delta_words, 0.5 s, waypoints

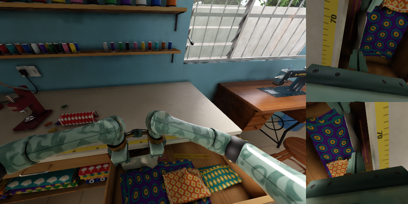R -5 470 249, -12 99 -2, -18 -1 98, 2. L -114 469 227, 12 99 2, 18 0 -98, 2. Base. Head -10 35. Camera 586, 0 57 82, 100 0 0

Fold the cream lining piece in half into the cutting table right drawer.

R right 5 down 7 near 28 tipaway 0 close 2 L right 5 down 7 near 28 tipaway 0 open 3 B500500500 E499500
